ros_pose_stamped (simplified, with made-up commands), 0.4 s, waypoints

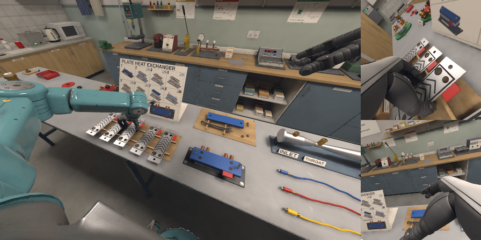R 456 -98 419, 14 78 -61, 97 -24 -9, 96, tips 15 -12 123, 21 106 124, 4 106 125. L 440 419 37, -1 1 -100, 0 -100 -1, 51, tips 16 -14 124, 21 -80 125, 4 -80 126. Base. Head 22 44. Camera 148 31 498, 67 27 -69, 38 -93 0
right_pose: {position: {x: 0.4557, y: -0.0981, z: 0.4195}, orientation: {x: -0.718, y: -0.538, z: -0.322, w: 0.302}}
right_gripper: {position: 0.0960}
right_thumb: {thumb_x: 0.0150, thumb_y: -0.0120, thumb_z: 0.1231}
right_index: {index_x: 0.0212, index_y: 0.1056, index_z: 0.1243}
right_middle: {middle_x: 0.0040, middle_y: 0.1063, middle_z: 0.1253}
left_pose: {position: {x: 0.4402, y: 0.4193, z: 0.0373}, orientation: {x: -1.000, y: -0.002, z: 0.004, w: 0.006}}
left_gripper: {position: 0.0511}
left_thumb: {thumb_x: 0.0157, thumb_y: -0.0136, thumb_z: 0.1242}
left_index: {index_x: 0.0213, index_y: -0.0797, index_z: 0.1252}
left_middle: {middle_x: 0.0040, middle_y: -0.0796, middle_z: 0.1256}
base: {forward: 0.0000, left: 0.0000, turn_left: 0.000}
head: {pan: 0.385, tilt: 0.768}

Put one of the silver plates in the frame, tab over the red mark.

right_pose: {position: {x: 0.4555, y: -0.0982, z: 0.4195}, orientation: {x: -0.718, y: -0.538, z: -0.322, w: 0.302}}
left_pose: {position: {x: 0.4389, y: 0.3861, z: 0.1070}, orientation: {x: -0.998, y: 0.058, z: -0.035, w: -0.018}}
left_gripper: {position: 0.0365}
left_thumb: {thumb_x: 0.0163, thumb_y: -0.0275, thumb_z: 0.1224}
left_index: {index_x: 0.0211, index_y: -0.0711, index_z: 0.1244}
left_middle: {middle_x: 0.0041, middle_y: -0.0728, middle_z: 0.1244}
base: {forward: 0.0000, left: -0.0001, turn_left: 0.000}
